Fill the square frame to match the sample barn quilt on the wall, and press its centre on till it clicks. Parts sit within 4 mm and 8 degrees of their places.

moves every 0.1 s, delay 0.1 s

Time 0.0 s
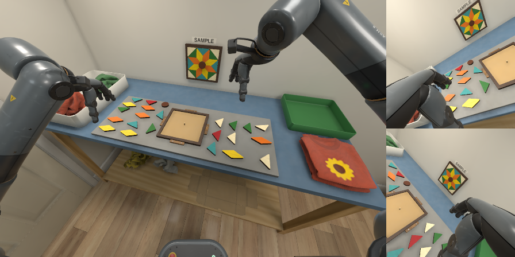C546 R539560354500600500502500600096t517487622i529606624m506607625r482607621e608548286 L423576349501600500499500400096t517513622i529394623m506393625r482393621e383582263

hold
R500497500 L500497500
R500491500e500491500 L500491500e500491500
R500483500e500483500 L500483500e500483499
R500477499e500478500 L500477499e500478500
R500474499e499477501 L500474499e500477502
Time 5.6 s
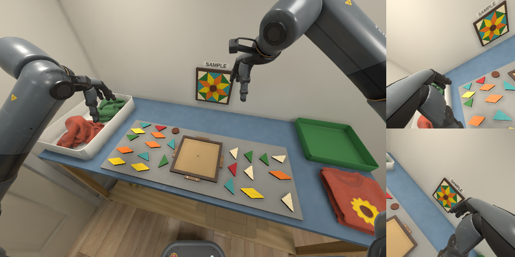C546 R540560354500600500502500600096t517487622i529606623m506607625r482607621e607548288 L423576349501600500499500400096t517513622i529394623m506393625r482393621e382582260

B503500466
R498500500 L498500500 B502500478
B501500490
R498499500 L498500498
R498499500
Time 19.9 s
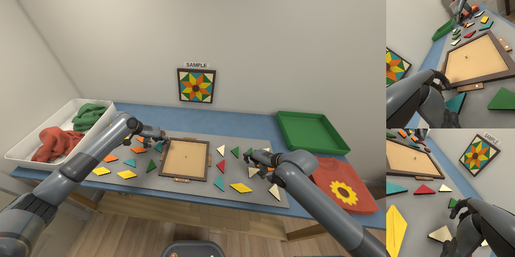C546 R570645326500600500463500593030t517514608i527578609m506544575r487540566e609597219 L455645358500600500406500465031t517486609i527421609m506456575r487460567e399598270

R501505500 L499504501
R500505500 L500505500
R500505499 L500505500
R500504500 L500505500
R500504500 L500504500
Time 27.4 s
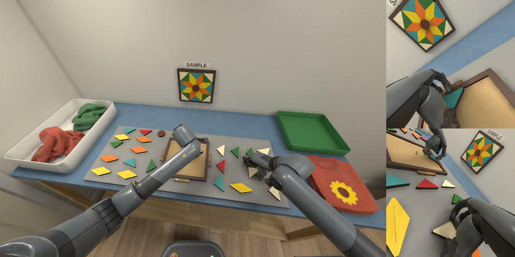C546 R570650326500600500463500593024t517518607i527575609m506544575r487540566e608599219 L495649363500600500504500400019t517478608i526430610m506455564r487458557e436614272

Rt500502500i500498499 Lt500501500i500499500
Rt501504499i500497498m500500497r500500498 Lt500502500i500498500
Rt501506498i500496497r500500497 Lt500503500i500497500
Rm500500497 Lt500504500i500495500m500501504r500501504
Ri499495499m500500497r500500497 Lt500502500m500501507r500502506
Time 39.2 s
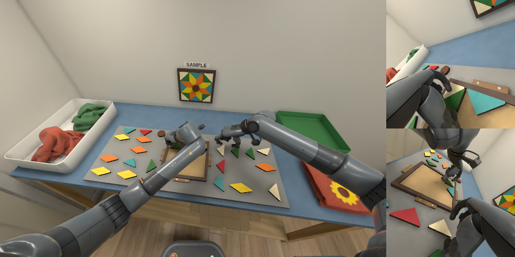C546 R543640355500600500410500543025t517518607i527575609m506544575r487540567e611581271 L481646359500600500573500432026t517483608i527425609m506456574r487460566e441614274

R484507502 L476490491500513500500
R488506501 L461494486500521500500e451503475
R493505500 L450497482500526500500e439499465
R497503500 L445499480499529500500e436492458
L444499479499530500500e437484454
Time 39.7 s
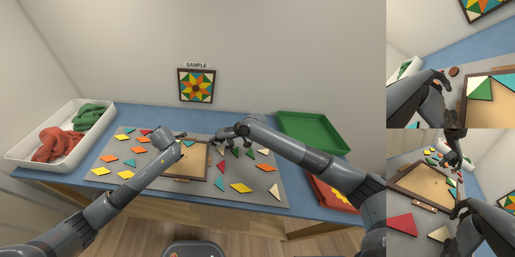C546 R537644356500600500410500543025t517518607i527575609m506544575r487540567e607585273 L462643352500600500545500411025t518482607i527425609m506456575r487460567e421615263

L445499479500530499500e440474453
L447503480500529499500e446467455
L449508481500528500500e454462460
L458510485500523500500
L471510490500515499500
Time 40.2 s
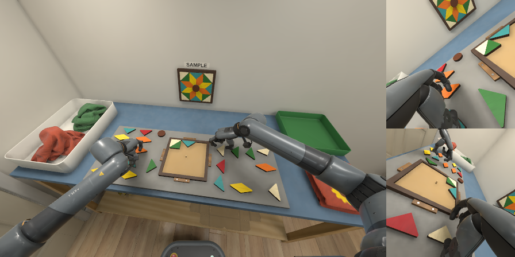C546 R537644356500600500410500543025t517518607i527575609m506544575r487540567e607585273 L432645342499600500491500400025t518482607i527425609m506456575r487460567e389600239

L483508495500508500500
hold
hold
hold
R500507500500501500500
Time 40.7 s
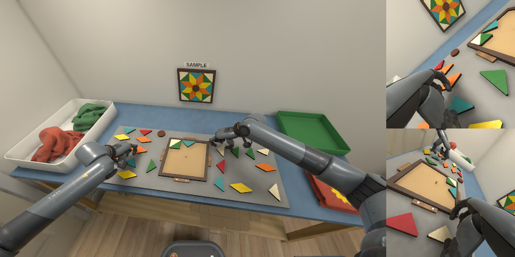C546 R537644356500600500410500543025t517518607i527575609m506544575r487540567e607585273 L426647340500600500480500402025t518482607i527425609m506456575r487460567e383592234

R501514501
R501514501
R500509500 L500500500
R500506499
R500503499
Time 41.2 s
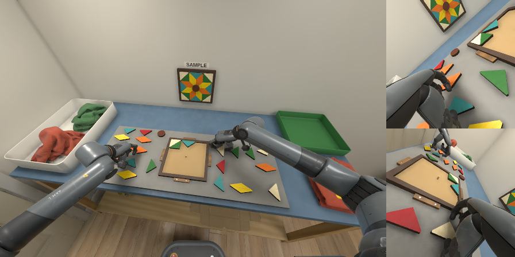C546 R537650356500600500410500544025t517518607i527575609m506544575r487540567e606587273 L426648340499600500480500402025t518482607i527425609m506456575r487460567e383593234

R500501500
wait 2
Rt500503500i500497500
Rt500508500i499491500
Rt500504500i500499499
Rt500503500i500497499m500500499r500500499
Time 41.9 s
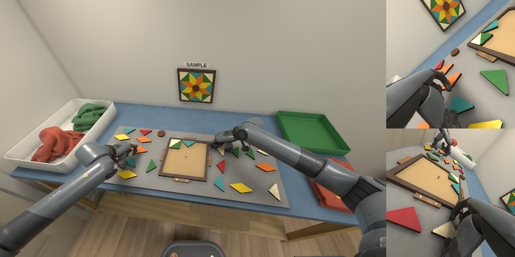C546 R537650356500600500410500544019t517521608i526571609m506544575r487540567e605587273 L426648340500600500480500402025t518482607i527425609m506456575r487460567e383593234

Rt500503499i500498498m500500497r500500497
R500496500i500496499
R499491499t501503499m500500497r500500497
R492485497500497500500t501504499i500496499m500500497r500500497e502492504
R483482493500493500500t501506499i500495499m500500497r500500497
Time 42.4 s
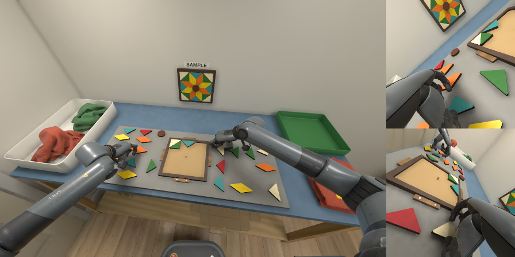C546 R537648356500600500410500543018t517522607i526570608m506544572r487540564e606587273 L426648340500600500480500402025t518482607i527425609m506456575r487460567e383593234

R469485487500488500500i499494498m500500497r500500497
R456490481500484500500m500500497r500500497
R448495478500481500500t501507498m500500497
R445499477499479500500m500500497r500501498
R444500477499478500500
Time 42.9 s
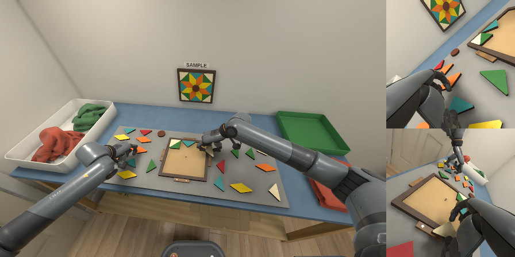C546 R518642348500600500402500520018t517522608i526570609m506544567r487540559e600587280 L426648340499600500480500402025t518482607i527425609m506456575r487460567e383593234

R444499476500479500500m500501498r500501498
R445499476500479500500
R445500477500479500500
R447503478500480501500m500500499r500501499
R452506479500482501500
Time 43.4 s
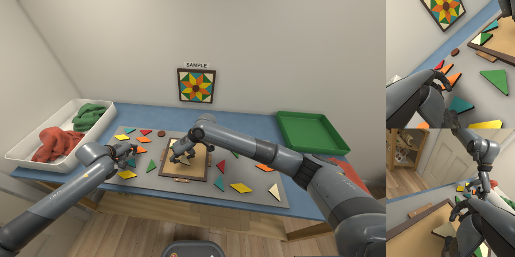C546 R486642336501600500402501479018t517523608i526570609m506545564r487542557e580590292 L426648340499600500480500402025t518482607i527425609m506456575r487460567e383593234

R465507484500487500500
R479505491501492500500
R491503496500496501500
R498501499500499501500
hold
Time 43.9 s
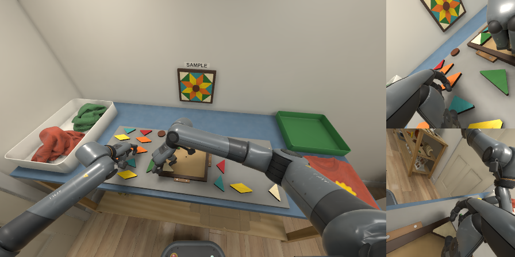C546 R469645329500600500410500457018t517523608i526570609m506545563r486543556e565591297 L426648340500600500480500402025t518482607i527425609m506456575r487460567e383593234

hold
R508494503500502500500
R518490506500504500500e519494500
R533492512500508500500
R546495517500512500500
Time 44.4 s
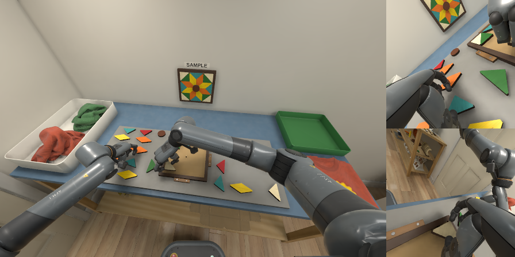C546 R473643330500600500408500460018t517523608i526570609m506545563r486543556e569589296 L426648340500600500480500402025t518482607i527425609m506456575r487460567e384593234

R554498520500513500500
R557499521500514500500
R557500521499514500500
R557500521499514500500
R557501522500514500500
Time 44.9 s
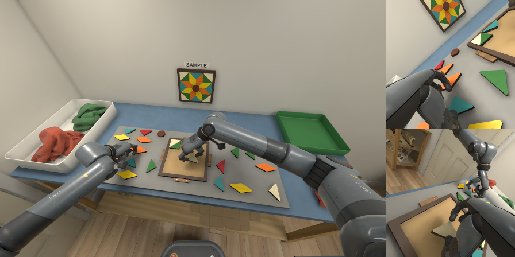C546 R502642340500600500401500485018t517523608i526570609m506545563r486543556e591587288 L426648340500600500480500402025t518482607i527425609m506456575r487460567e383593234

R557501521500514500500
R555503520500513499500t500503500i500497500
R549506518500512499500t499497501i500501502m500499511r500498510
R529504511t499496501
R508501503500502500500t500499500i500499500m500500508r500499508
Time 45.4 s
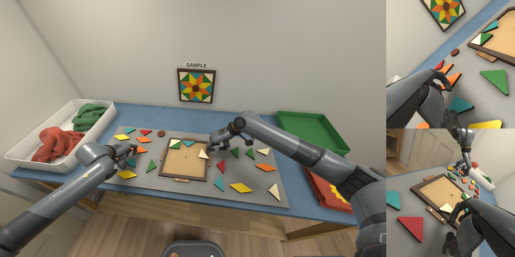C546 R535643351500600500401500512009t518528607i526564608m506543569r487541561e605584277 L426648340500600500480500402025t518482607i527425609m506456575r487460567e383593234

Rt500500501i500501501m500500504r500500503
Rt500501500i500498500m500500501
R502499498500500500500t500501500r500499500 L502498500
R506497494500501500500t500498500i500502500 L510491501500502499500
R512496488500502500500t500492502i501508501 L521487502500506499500
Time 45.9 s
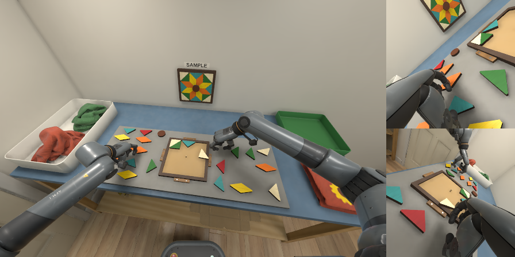C546 R536643351500600500401500512009t518528607i526564608m506544575r487540566e606583276 L426648340500600500480500402025t518482607i527425609m506456575r487460567e384593234

R521497479500503500500t500490501i501511501r500500501 L537489503499510498500
R529498472500504500500i501508500 L550494504499512497500
R534500468500505500500 L556497505499514497500
R535500467499505501500 L559499506499515496500
R535500466499505501500 L560500506500516495500
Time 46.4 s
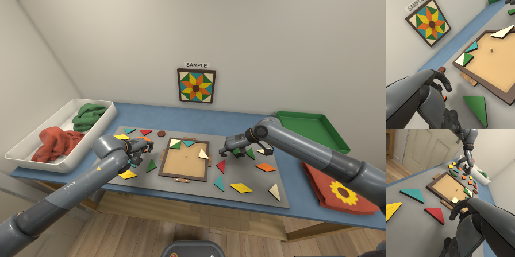C546 R548642339501600501402500519024t518518608i526574609m506544574r487540567e617578262 L448643341503600498462500407025t518482607i527425609m506456575r487460567e386596245

R535500466499505500500 L559501506500516495500
R535500466499505500500 L559500506500515495500
R535501466499505500500 L559500505500515494500
R535501466500505500500 L559500505500515494500
R535502466500505500500 L558501506501515495500
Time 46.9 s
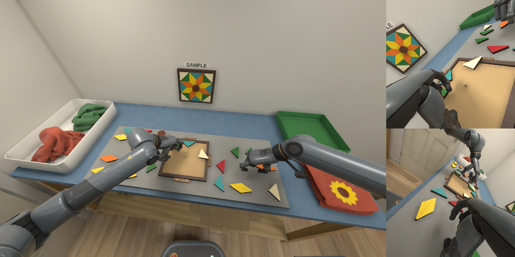C546 R567642320500600500404500528024t518518608i527575609m506544574r487540567e626560242 L482643344512599495437504423025t518482607i527425609m506456575r487460567e399602262

R534507468499505500500e498452491 L555503506502514496500
R529511472499504500500e496463497 L549506505501512496500
R521512480499503500500 L535506504501508497500
R513510488499502500500 L520505502501505498500
L508503501
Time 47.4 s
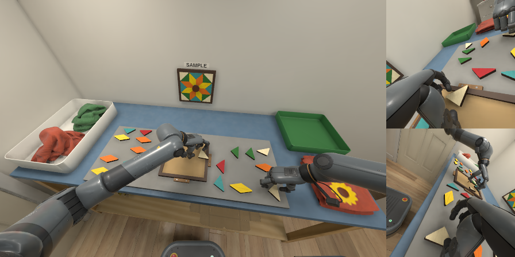C546 R583646304500600500407500536024t518518608i527575609m506544574r487540567e626538236 L509645345517598493420509440025t518482607i527425609m506456575r487460567e414605276

R500500498
R499500499 L499500500
hold
R501499500
R501494500
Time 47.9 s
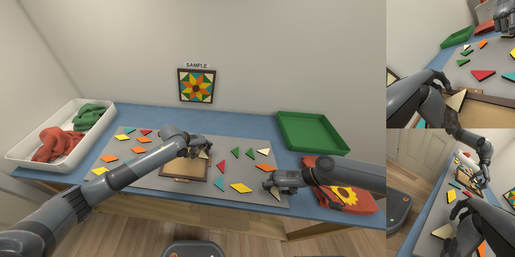C546 R585647302500600500407500537024t518518608i527575609m506544574r487540567e626538236 L512646346518598494419511442025t518482607i527425609m506456575r487460567e416605277

R500487501
R499474506500499500500
R499464513500498500500
R498464522500497500500
R496468530500495501500
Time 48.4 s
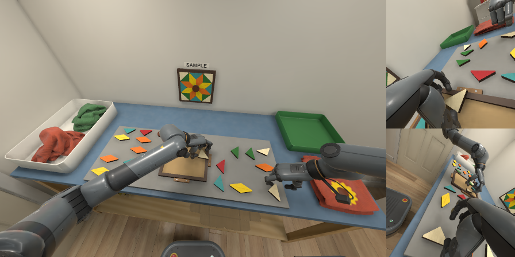C546 R585637305500600500406500535024t518518608i527575609m506544574r487540567e622525241 L512646346518598494419511442025t518482607i527425609m506456575r487460567e415605277

R496473533499494501500
R498478534500495500500
R499483534500496499500
R496487531500496500500
R495492523500497500500
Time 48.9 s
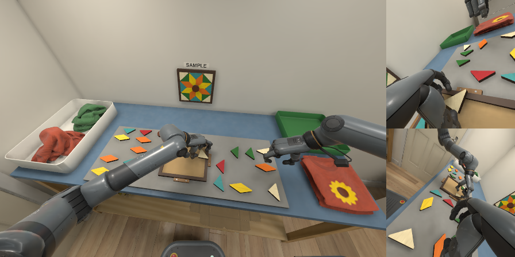C546 R583622325500600500403500526024t518518608i527575609m506544574r487540567e626550241 L511646346517598494419511442025t518482607i527425609m506456575r487460567e415605277

R497495513500498500500
hold
hold
hold
hold
